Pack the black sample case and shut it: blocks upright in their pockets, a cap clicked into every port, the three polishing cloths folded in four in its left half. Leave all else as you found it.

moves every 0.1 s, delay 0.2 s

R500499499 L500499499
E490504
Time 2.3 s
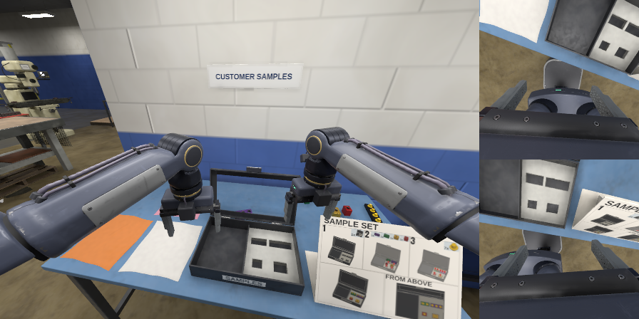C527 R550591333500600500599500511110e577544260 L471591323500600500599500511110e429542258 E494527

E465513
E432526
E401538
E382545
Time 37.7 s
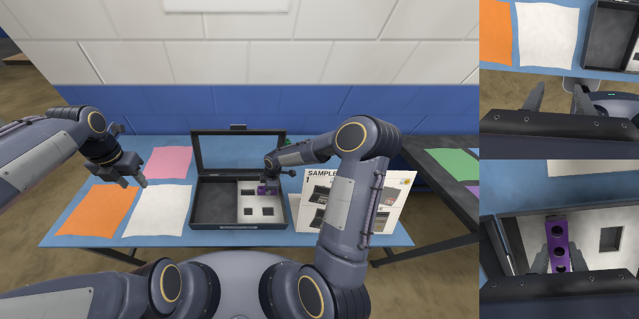C549 R536675351500600500500500400032e566556311 L421606315500600500600500501050e426535238 E500549

R500503499
R500503499
R500503499
R500503499
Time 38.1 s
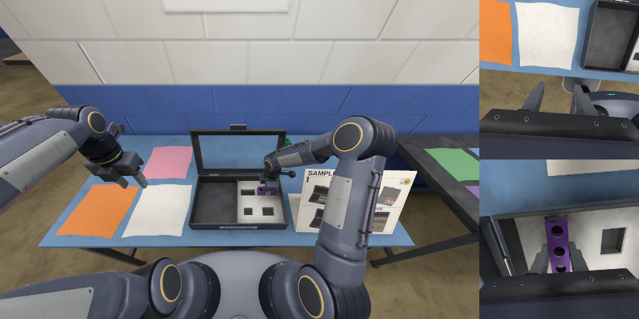C549 R536677351500600500500500400032e566557312 L421606315500600500600500501050e426535238 E500549

R500502499
R500498499
hold
hold
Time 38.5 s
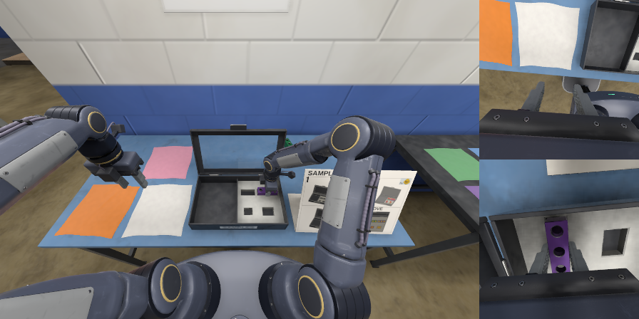C549 R536677351500600500500500400032e565557313 L421606316500600500600500501050e426535238 E500549

hold
hold
hold
R501500499500500500516
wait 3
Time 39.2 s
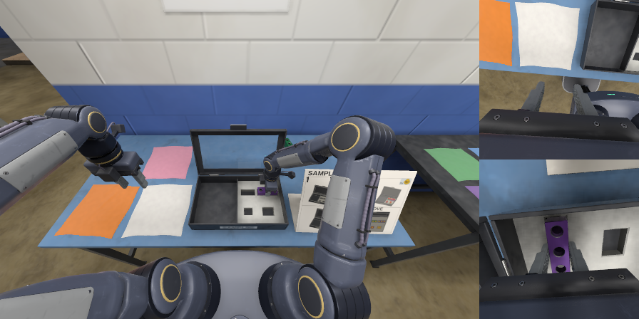C549 R536677351500600500500500400032e565557312 L421606316500600500600500501050e426535238 E500549

hold
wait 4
R500496499
R500492499
R500485499
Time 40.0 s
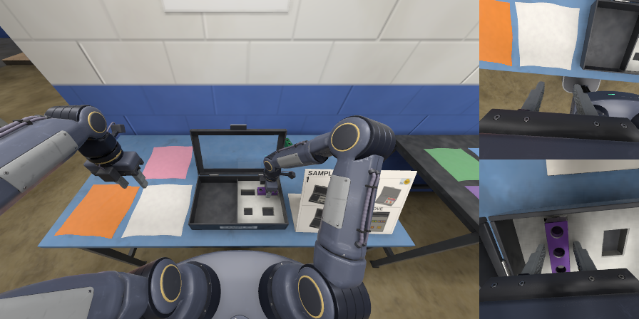C549 R536677351500600500500500400048e565557312 L421606316500600500600500501050e426535238 E500549

R500479498500500500507
R500472498500499500500
R500468497500497500500
R500462494500494500500
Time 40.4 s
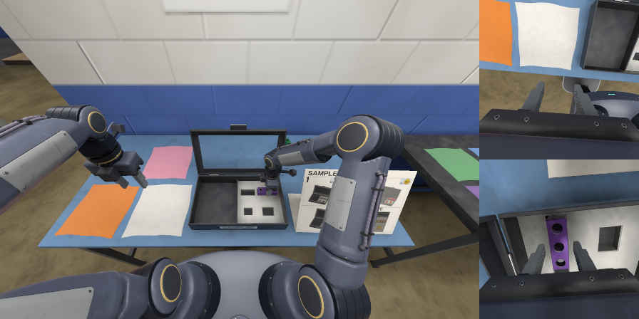C549 R536670351500600500500500400048e567552307 L421606316500600500600500501050e426535238 E500549

R499458491500492500500
R498454490500491500500
R498453489500490500500
R499455490500489499500
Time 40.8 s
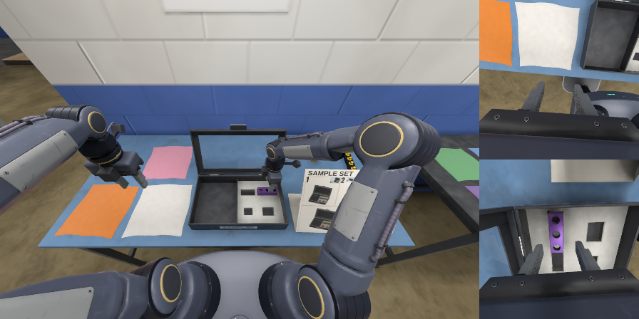C549 R535651348500600500511500401055e570545296 L421606316500600500600500501050e426535238 E500549

R500457491500488499500e509491477
R501461493500486499500
R503467496501485499500
R503473499501484498500
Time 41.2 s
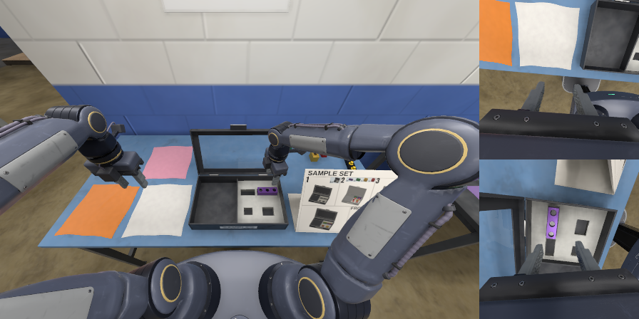C549 R535634345501600501526501404055e574540285 L421606316500600500600500501050e426535238 E500549

R503477500502484498500
R504478501502483498500
R505478501502483498500
R505479501502483498500
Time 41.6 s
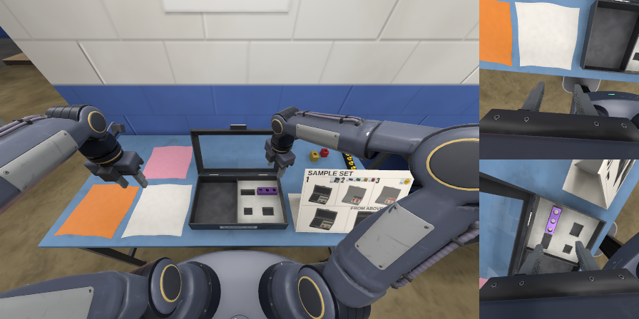C549 R536622344503600504549502413055e575538280 L421606316500600500600500501050e426535238 E500549

R504479501502483498500
R504478501502483498500
R504478501502484498500
R503478501502484497500
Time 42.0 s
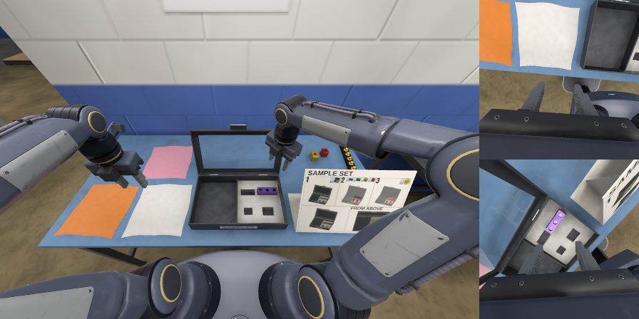C549 R538613345504600508570503429055e577537276 L421606316500600500600500501050e426535239 E500549

R503478501502483497500
R504478501502483498500
R504479501502483498500
R504480501502484498500
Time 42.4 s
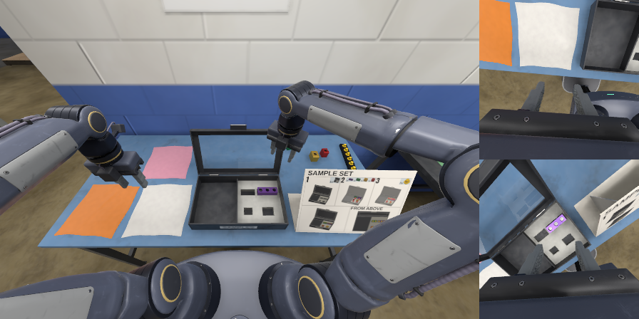C549 R539604346505599512586501449055e577537273 L421606316500600500600500501050e426535239 E500549

R504481501502486498500
R503485500502489499500
R501490499501492499500
R501495499
